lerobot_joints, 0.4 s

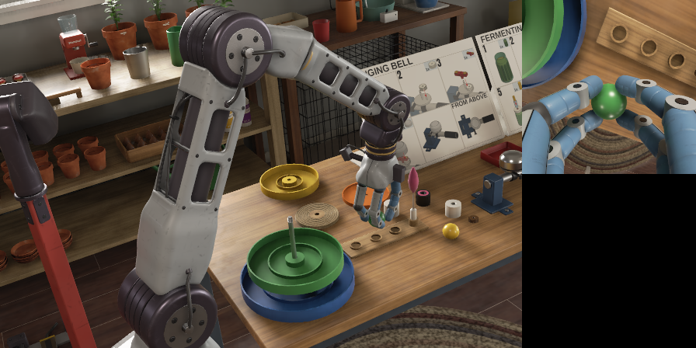R joints 13 20 109 6 52 -17, 791 -90 122, 0 9 -100, 100 1 0, 11, tips 19 -13 146, 18 14 146, -18 14 146, -18 -14 146. Torso joints 351. Base. Camera -135 -679 835, 63 62 -48, 65 -75 -12
{"j1.pos": 13.0, "j2.pos": 20.0, "j3.pos": 108.8, "j4.pos": 6.3, "j5.pos": 52.4, "j6.pos": -17.2, "grip.pos": 9, "thumb_x.pos": 19.3, "thumb_y.pos": -12.8, "thumb_z.pos": 145.9, "index_x.pos": 18.4, "index_y.pos": 14.0, "index_z.pos": 146.4, "middle_x.pos": -18.4, "middle_y.pos": 14.2, "middle_z.pos": 145.9, "ring_x.pos": -18.4, "ring_y.pos": -14.3, "ring_z.pos": 146.2, "t1.pos": 351.4, "forward.pos": 0.0, "left.pos": 0.0, "turn_left.pos": 0.0}

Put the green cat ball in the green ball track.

{"j1.pos": 6.7, "j2.pos": 6.5, "j3.pos": 118.3, "j4.pos": 12.3, "j5.pos": 57.1, "j6.pos": -13.9, "grip.pos": 0, "thumb_x.pos": 18.8, "thumb_y.pos": -3.5, "thumb_z.pos": 142.3, "index_x.pos": 18.4, "index_y.pos": -1.3, "index_z.pos": 139.9, "middle_x.pos": -18.4, "middle_y.pos": -1.2, "middle_z.pos": 139.8, "ring_x.pos": -18.4, "ring_y.pos": 1.5, "ring_z.pos": 139.4, "t1.pos": 351.4, "forward.pos": 0.0, "left.pos": 0.0, "turn_left.pos": 0.0}
